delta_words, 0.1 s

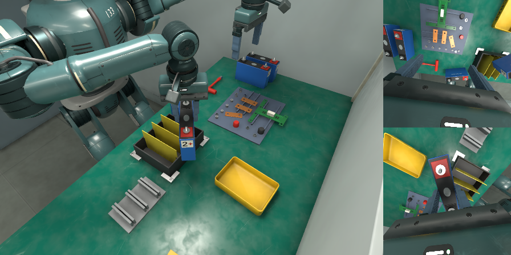R -31 410 419, 0 100 -1, -100 0 -3, 39. L 159 346 659, -1 100 0, -65 -1 -76, 110. Base. Camera 1425, -3 73 68, 100 4 0

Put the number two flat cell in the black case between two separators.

R left 18 up 4 away 25 ccw 19 close 10 L up 1 away 1 tipaway 0 B500500500
